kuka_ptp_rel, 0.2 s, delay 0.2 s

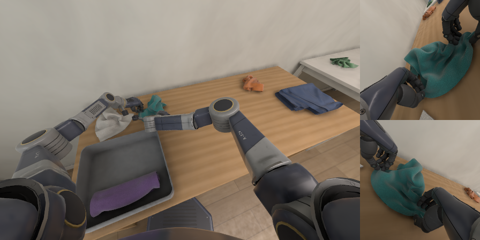R joints -16 76 -109 57 38 -70 108, 566 116 818, 16 2 -99, 96 -23 15, 24, tips 16 31 122, 21 69 124, 4 71 124, -13 70 122, -27 72 109. L joints 42 68 -90 44 112 -42 -65, 667 278 817, 17 -3 -99, -69 71 -14, 0, tips 16 -42 122, 21 -57 126, 4 -56 124, -13 -52 121, -27 -54 109. Torso joints 572. Base. Head 0 52. Camera 109 1 1427, 62 0 -79, 0 -100 0

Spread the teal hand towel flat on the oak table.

R: PTP_REL {A1 0.06, A2 -0.04, A3 -0.35, A4 0.71, A5 -0.79, A6 -0.27, A7 0.74}
R: GRIP(23.4)
R: SET_middle({middle_x 0.0, middle_y -1.0, middle_z 0.3})
R: SET_ring({ring_x 0.0, ring_y -1.1, ring_z 0.0})
R: SET_little({little_x 0.0, little_y -1.2, little_z -0.1})
